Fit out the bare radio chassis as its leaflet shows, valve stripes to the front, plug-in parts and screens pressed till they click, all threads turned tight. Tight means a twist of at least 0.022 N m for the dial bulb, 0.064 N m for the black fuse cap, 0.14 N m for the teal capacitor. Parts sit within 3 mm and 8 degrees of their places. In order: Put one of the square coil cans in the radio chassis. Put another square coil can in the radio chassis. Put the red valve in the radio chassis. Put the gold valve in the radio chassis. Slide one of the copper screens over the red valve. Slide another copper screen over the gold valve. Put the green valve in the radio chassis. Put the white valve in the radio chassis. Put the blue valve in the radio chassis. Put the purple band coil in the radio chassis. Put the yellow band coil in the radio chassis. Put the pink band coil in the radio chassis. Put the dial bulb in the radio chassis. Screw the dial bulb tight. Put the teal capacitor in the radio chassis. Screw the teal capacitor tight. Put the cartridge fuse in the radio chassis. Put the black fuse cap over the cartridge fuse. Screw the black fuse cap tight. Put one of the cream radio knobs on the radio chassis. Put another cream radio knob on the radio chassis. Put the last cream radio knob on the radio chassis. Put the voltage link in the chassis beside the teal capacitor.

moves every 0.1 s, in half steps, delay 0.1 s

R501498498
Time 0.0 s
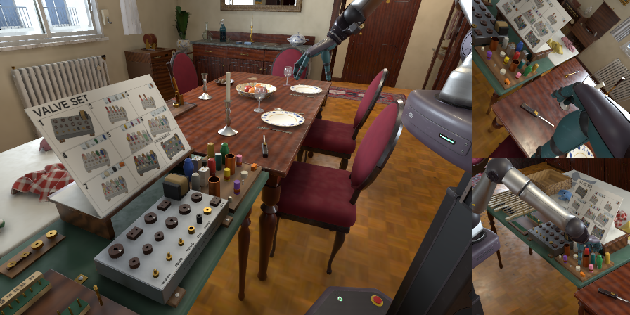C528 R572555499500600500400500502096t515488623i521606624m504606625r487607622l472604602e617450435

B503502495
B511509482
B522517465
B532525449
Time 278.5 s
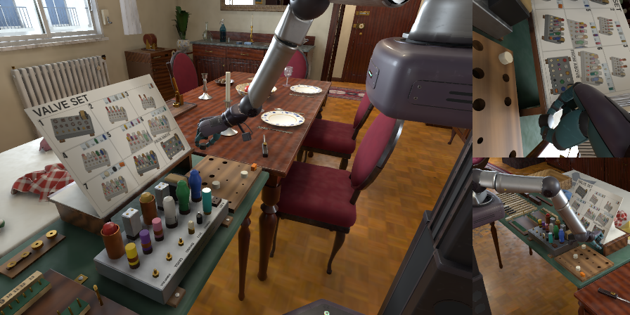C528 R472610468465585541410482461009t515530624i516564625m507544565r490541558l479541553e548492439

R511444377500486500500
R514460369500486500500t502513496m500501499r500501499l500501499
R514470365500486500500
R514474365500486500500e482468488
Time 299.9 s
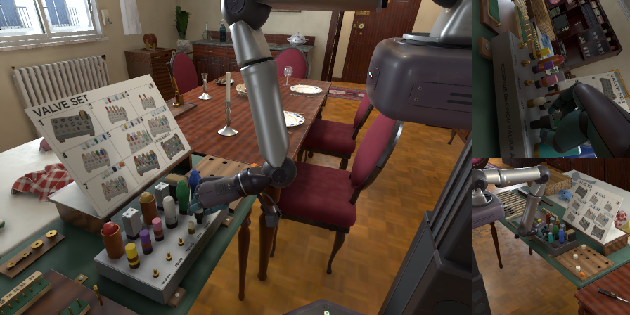C528 R481616378451581532418470451016t515525624i515568626m507544565r490541558l478540552e507499398

Rm500500506r500498503l501498503
Rm500500506r500498503l501498503
Rm500500505r500500502
Rr500500502l500500502
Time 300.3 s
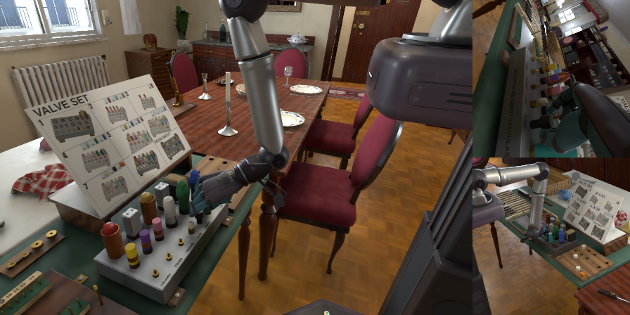C528 R481616379445581518433470432017t515525624i515570626m507544571r490539561l479539555e506496398

Rr500500502l500500502
Rt500503501i500495500m499500501r500501504l500501503
R501500498500502500500r500501503
R501500498500504500500t500504500i500494500
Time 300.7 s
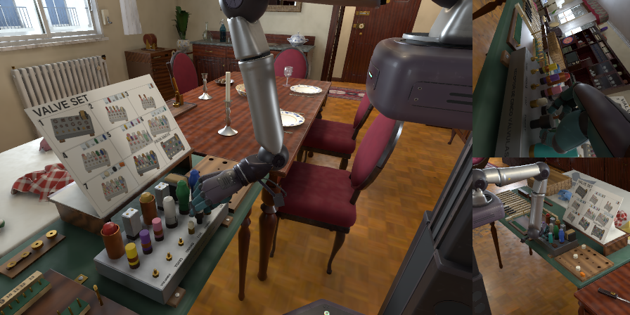C528 R481616379445581518434470432016t515525624i515569626m506544573r490539564l479539558e506496398

R503500499500506500500t500501500i500494500
R503500499500516500500t501504499i500497499
R502500497500536500500t502510498i501492497m500500499r500500498l500500499
R502500494500566500500t502514497i502487496m500500497r500500497l500500497
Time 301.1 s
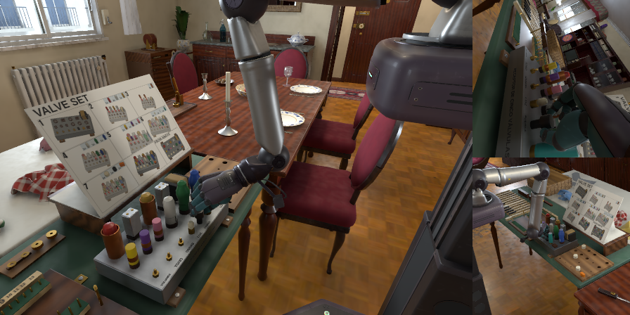C528 R481616379445581520431470434013t514527625i515565626m506544574r490540566l479539559e506496398

R500498490500598500500t501508498i501492498r500500497l501500497
R498498489500620500500t502509498i501491498m500500497r500500497
R495500489500634500500t502511497i501489497m500500497r500500497l501501498e520582499
R493500493501638498500t502513497m500500497r500500497l500500498e523592491
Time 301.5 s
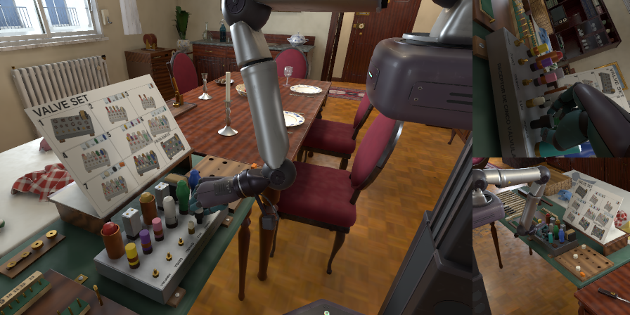C528 R480616378460581542409469472012t514527624i516564626m506544571r490540563l479539556e507502399

R489500495501640498500t503515496i502487496m500500497r500500497l500500498e523598480
R489498498501628498500m500500497r500501497l500500498e519588469
R491498499501606498500m500500497l500501498e514572466
R494498501501576498500i502486495m500500497r500501498l500501498
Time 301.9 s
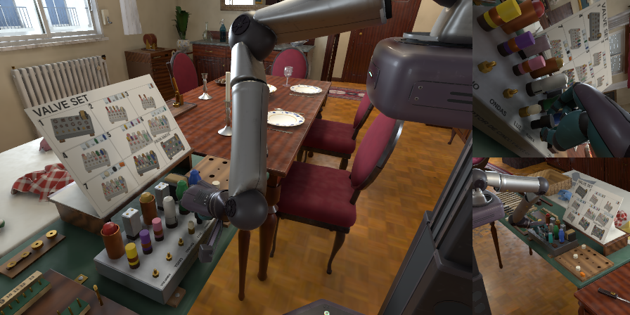C528 R479616378501581558415470543011t514528624i516564626m506544567r490540559l479540554e511516397

Rm500500497
R500498500500518500500
Rm500501499r499501499l500501499
hold
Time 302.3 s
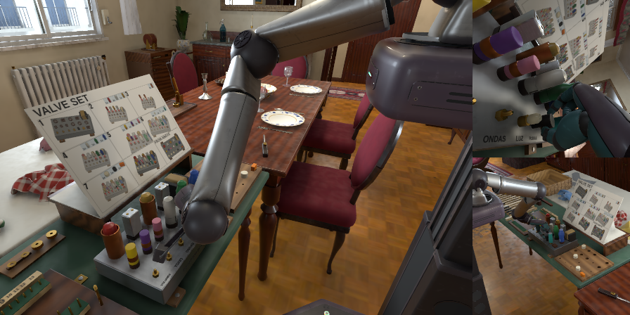C528 R479617378521581555433471569010t514529624i516564625m506544563r490541557l479541552e512522394

hold
R506496499501478503500t502506498i501493498
R509496497501452503500t500499500i500499500m500499500l500499500
R514496497501414503500t500498500i500502500r501500500
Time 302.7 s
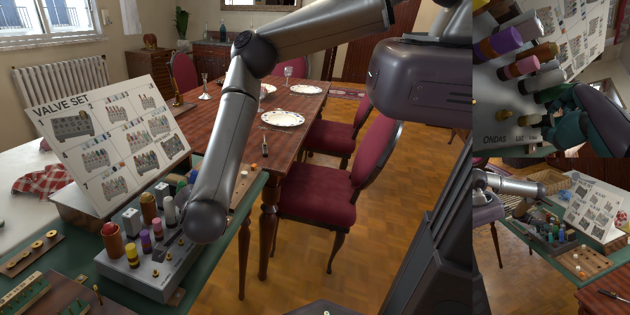C528 R479617378520581555433471568011t514529624i516565625m506545563r490542556l478542551e512522394

R517498500502386501500t499496500i500503500e486428532
R522500503500368500500i500503500
R522500507500362500500i500502500
R519500511498360499500t501499500m500500504r499500503l501500501e482412512
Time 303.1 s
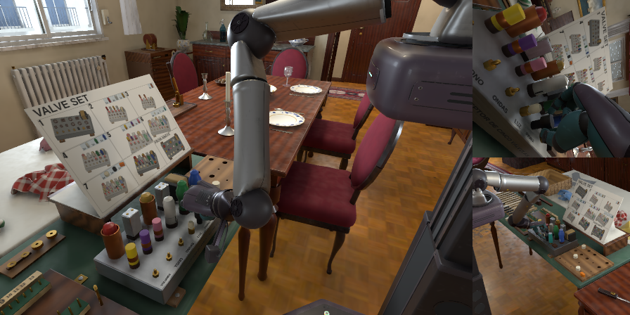C528 R480616378486581557407469521016t514525624i516569626m506544563r491542556l478541551e510512398

R515500513499364497500m500500506r499499504l501499505
R513500513499382497500t501499501m500500506r500497504l500499504
R509498511499406497500m500500506r500499505
R506498506498440499500m500500505r500500504l500500502
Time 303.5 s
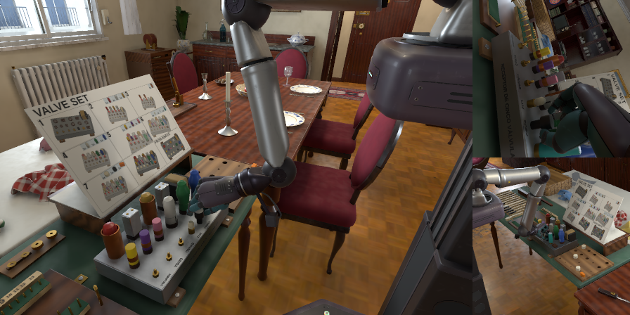C528 R480616378451581532418470451017t515524624i516569626m506544568r490540560l478540555e507499399

Ri499500500m500499503r500501503
R500498500500490500500m500500502r500500502
Rr500500502l500500502
hold
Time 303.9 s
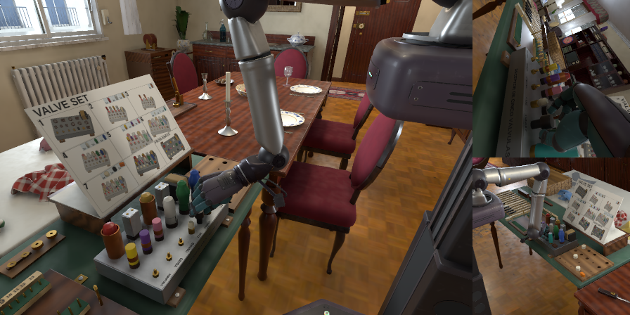C528 R481616379445581518433470432018t515524625i515570626m506543573r490540565l478540557e506496398

hold
R502500501t500507500i500494500l501499502
R502500501500502500500
R502500501500504500500t500507500i500493500
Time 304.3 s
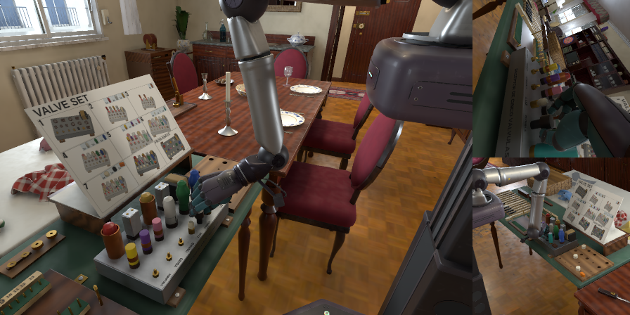C528 R481616379445581518433470432014t515526625i515567626m506543574r490540566l479539559e506496398

R501498498500510500500t500503499i500497499
R502500497499526502500t501508498i501492498r500500499l500500499
R501500496499550502500t502513496i502487496m500500497r500500497l500500497
R500500493499582502500t502517495i502485495l501500497
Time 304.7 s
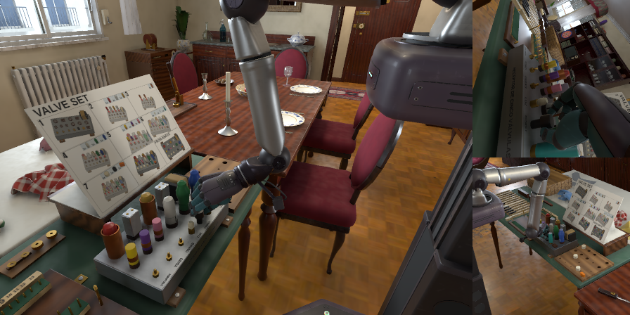C528 R481616379447581523428470438011t514528625i515565626m506544574r490540566l479539559e506496398

R497498491500610500500m500500497r500500497l501501497
R495498489500628500500m500500497r500500497l501501497e518572502
R494498491501636498500m500500497r500500497e521586495
R490498493501638498500t504516495i502487496m500500497r500500497l500500498e521594483
